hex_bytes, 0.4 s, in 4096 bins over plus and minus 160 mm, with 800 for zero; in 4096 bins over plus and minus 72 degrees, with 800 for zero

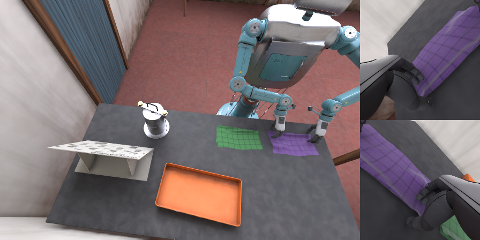R 623 947 485, 0 100 0, -9 0 -100, 44, tips 15 18 124, 21 76 126, 4 76 126. L 845 947 453, 0 100 0, 19 0 98, 44, tips 15 -17 125, 21 -77 126, 4 -76 125. Base. Camera 965, 1 86 51, 100 -2 0

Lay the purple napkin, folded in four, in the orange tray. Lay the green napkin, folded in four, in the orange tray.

8126CE7DF8008008008BE80080080080080080080080080081592F7DC8008008008A3800800800800800800800800800800800800
